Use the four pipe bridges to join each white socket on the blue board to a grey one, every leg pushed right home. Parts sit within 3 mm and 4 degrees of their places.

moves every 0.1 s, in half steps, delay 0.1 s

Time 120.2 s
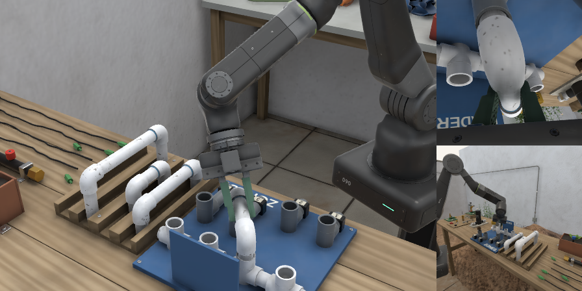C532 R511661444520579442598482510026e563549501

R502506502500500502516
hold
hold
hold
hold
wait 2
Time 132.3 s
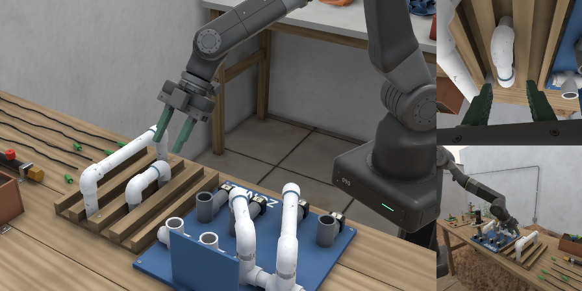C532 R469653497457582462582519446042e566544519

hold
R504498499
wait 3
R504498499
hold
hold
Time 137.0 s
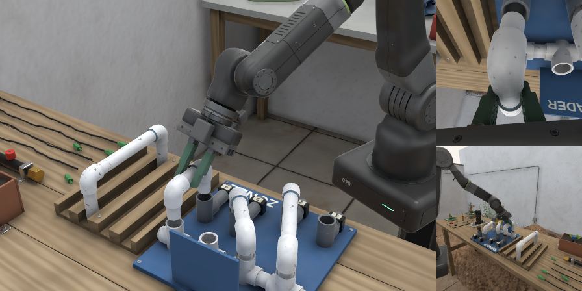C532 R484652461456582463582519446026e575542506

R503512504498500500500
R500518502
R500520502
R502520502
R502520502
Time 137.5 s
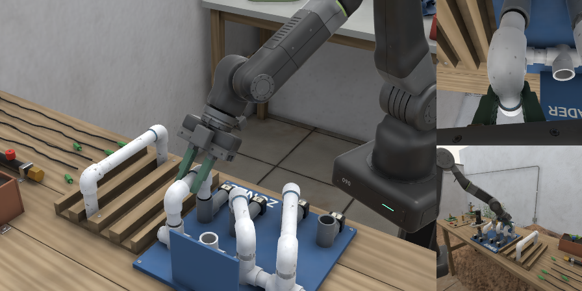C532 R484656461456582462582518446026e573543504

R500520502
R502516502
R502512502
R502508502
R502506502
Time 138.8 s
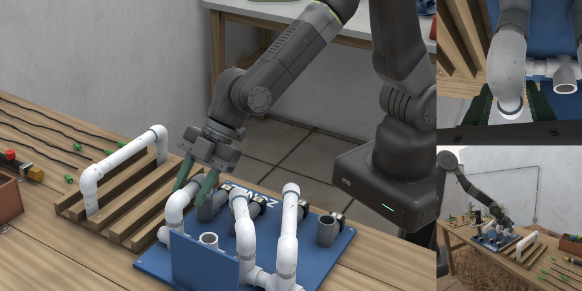C532 R484662461456582462582519446042e570545502

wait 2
R507474507
R510448517
R501434536498500498500
R486438555495500497500
R465456568493500495500
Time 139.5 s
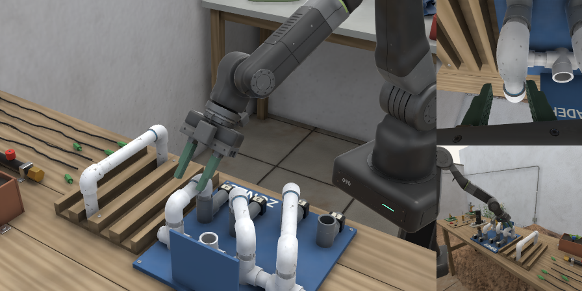C532 R485653465457581461582518446042e576542508

R452478574491500493500
R444492577491500493500
R442494577491500493500
R444494577491500493500
R444494575491500493500
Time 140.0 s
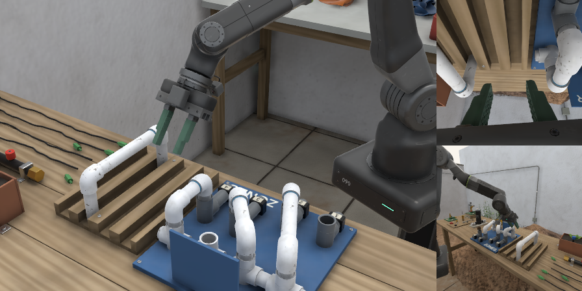C532 R471646485462581455583509445042e569543517

R446496572491500495500
R449496570493500495500
R460496558495500497500
R470496543
R485496522
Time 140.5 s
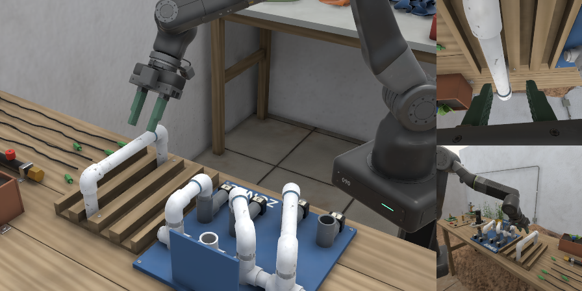C532 R456645505466579449583500445042e555549526

hold
hold
hold
hold
hold
hold
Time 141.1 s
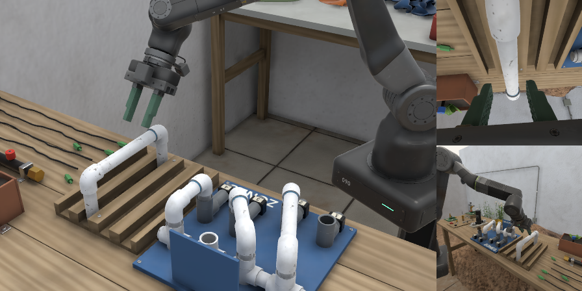C532 R455645506466579449583500444042e554550526

R504498497
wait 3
R496514488
R488532475
R483544468
R481546468498500500500
R484542472
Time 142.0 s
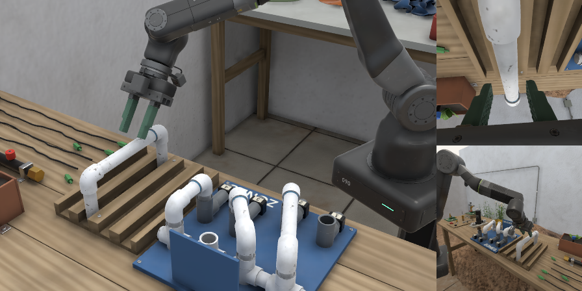C532 R451653501466579449583500445042e548554524

R487534478500500502494
R493522483
R496516486
R499508492
hold
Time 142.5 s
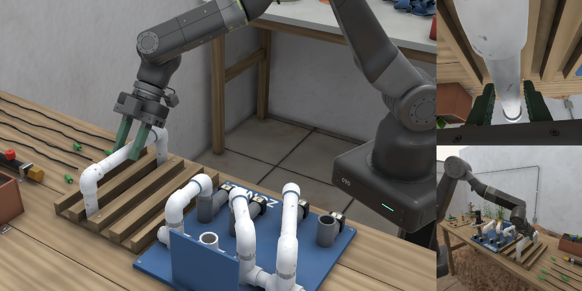C532 R448660496466579449583500445036e544558522

hold
R502498500500500500480
R502498500
hold
hold
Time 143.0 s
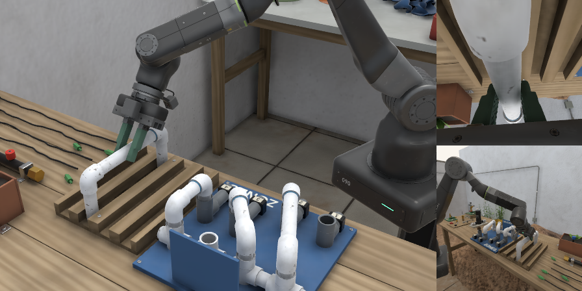C532 R448661496466579449583500445026e543558521

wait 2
R504468499
R506436499
R515410492
R526402482500504500500
R546410469500510500500
R564428456500516500500
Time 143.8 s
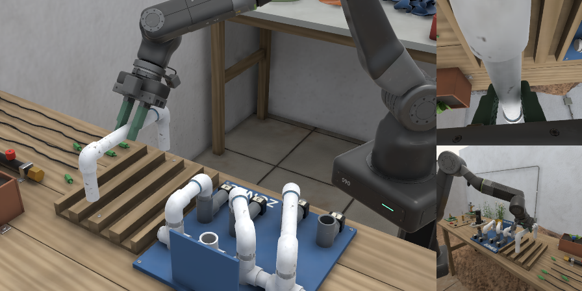C532 R452642494465579450582500443026e557548520

R577450447498522500500
R583466444498526500500
R587478443500526500500
R589482441500526500500
R587484441500526500500
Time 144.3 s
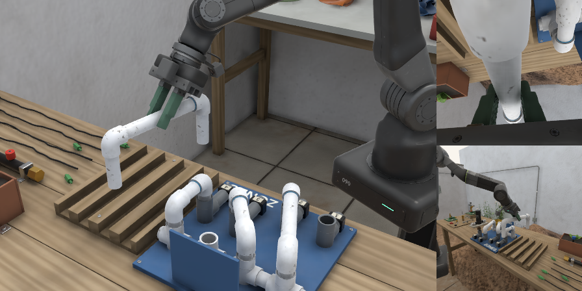C532 R471632481455579457569500427026e578539517

R587482443500526500500
R587482443498526500500
R589484443498526500500
R589484443498528498500
R587486443498528498500
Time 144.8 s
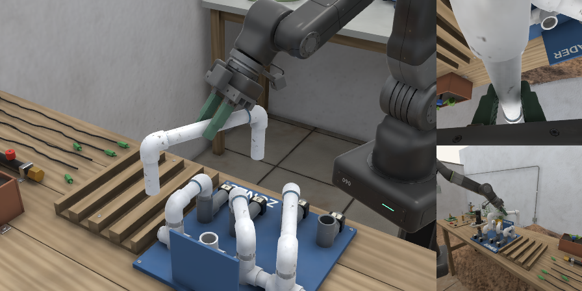C532 R497627463445579471547500412026e600534518

R585496443498526500500
R583512446500524500500
R570540454500520500500
R553564464498516500500
R529568480498508498500
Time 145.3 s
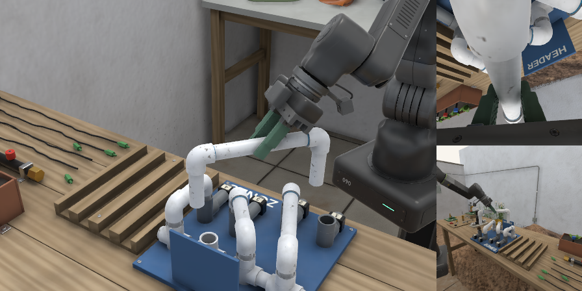C532 R518632449440578484526500403026e602535513

R511556492
R502532502500502498500
hold
hold
hold
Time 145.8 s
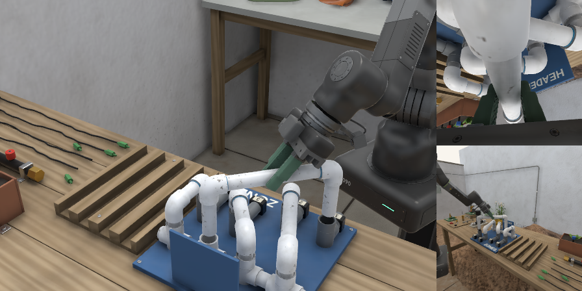C532 R521642447440579485523499403026e599536508

hold
hold
hold
R498498502
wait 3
R502506502500500502500
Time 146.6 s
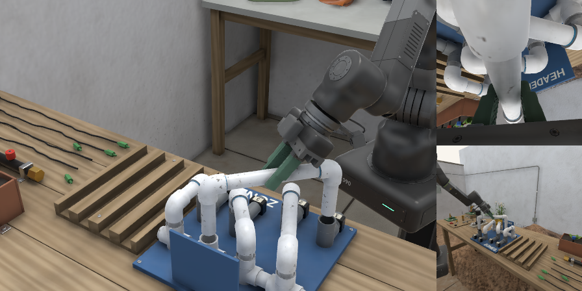C532 R521642447440579485523499403026e599536508

R502514502
R500518502
R500520502
R502520502
R502520500
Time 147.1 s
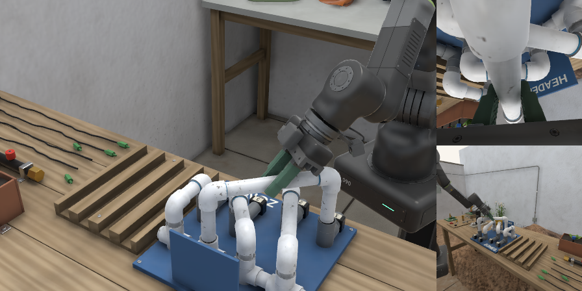C532 R521647447440578485523500403026e597537505

R500518502
R500518502
R500514502
R500508502
hold
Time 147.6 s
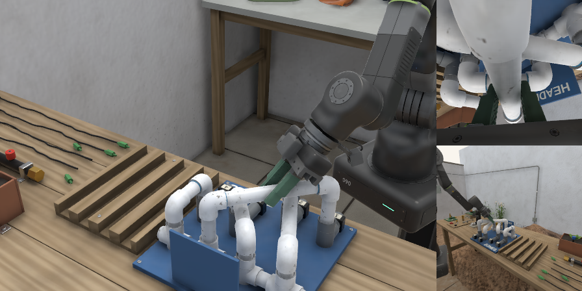C532 R521651447439578485523500403026e595538503

R502506502
hold
hold
R500506502500502500516
hold
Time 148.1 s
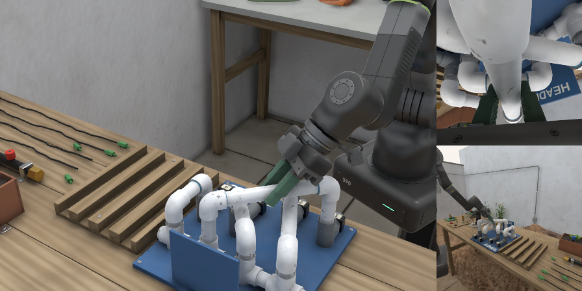C532 R521651447439578485523500403026e594538503

hold
hold
R500502500500500500500
hold
hold
hold
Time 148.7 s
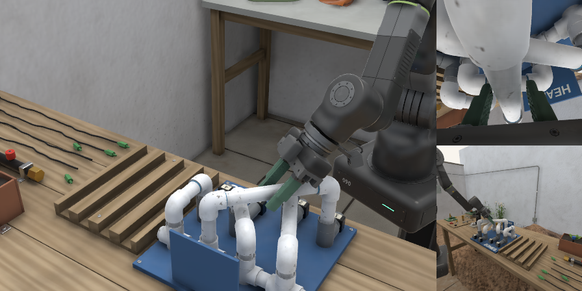C532 R521652447439578486523500403042e594538502

R511468505
R521436507
R538416513
R550414521
R563422531
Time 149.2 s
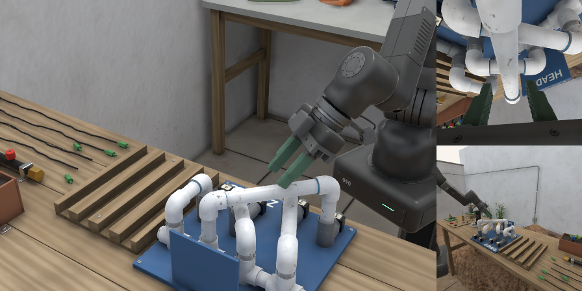C532 R528636450439578485523500403042e606534517

R568436537
R559454534
R544470526
R522484515
hold
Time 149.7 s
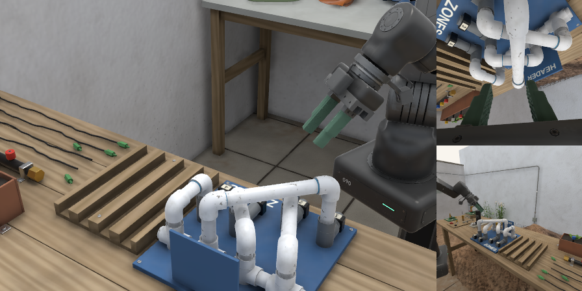C532 R542624457439578485523499403042e614533536

hold
hold
R500500500
hold
hold
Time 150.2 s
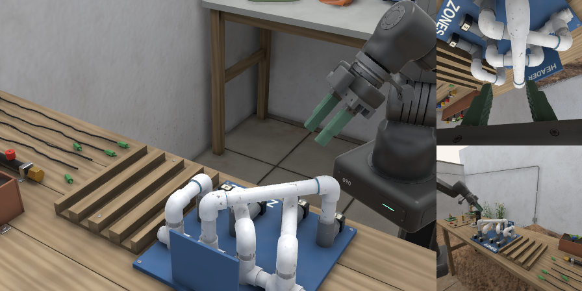C532 R542624457439578486523500403042e614533536

hold
hold
hold
hold
hold
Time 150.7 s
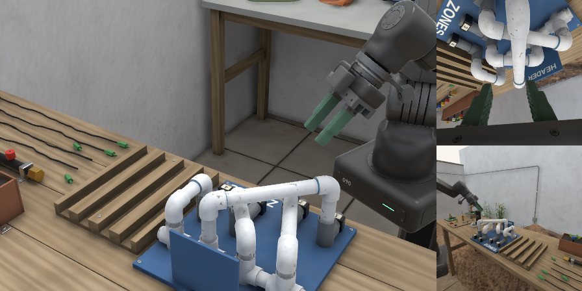C532 R542624457439578486523500403042e614533536

hold
R500500500
done
